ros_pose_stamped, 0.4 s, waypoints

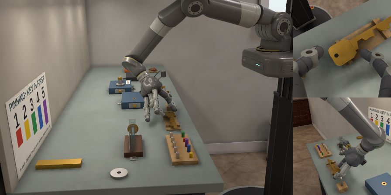R 523 -14 36, -49 47 -73, 65 76 5, 72, tips 0 -49 176, 30 123 158, 0 46 178, -30 123 158. Base. Camera 791 1256 504, -13 -95 -30, -99 14 -3
pose: {position: {x: 0.5232, y: -0.0141, z: 0.0360}, orientation: {x: -0.314, y: -0.876, z: -0.149, w: 0.334}}
gripper: {position: 0.0718}
thumb: {thumb_x: 0.0000, thumb_y: -0.0487, thumb_z: 0.1757}
index: {index_x: 0.0303, index_y: 0.1232, index_z: 0.1584}
middle: {middle_x: 0.0000, middle_y: 0.0464, middle_z: 0.1780}
ring: {ring_x: -0.0303, ring_y: 0.1232, ring_z: 0.1584}
base: {forward: 0.0000, left: 0.0000, turn_left: 0.000}

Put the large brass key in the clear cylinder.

pose: {position: {x: 0.5211, y: -0.0099, z: 0.0275}, orientation: {x: -0.311, y: -0.878, z: -0.143, w: 0.334}}
gripper: {position: 0.0720}
thumb: {thumb_x: 0.0000, thumb_y: -0.0494, thumb_z: 0.1759}
index: {index_x: 0.0303, index_y: 0.1250, index_z: 0.1567}
middle: {middle_x: 0.0000, middle_y: 0.0468, middle_z: 0.1780}
ring: {ring_x: -0.0303, ring_y: 0.1250, ring_z: 0.1567}
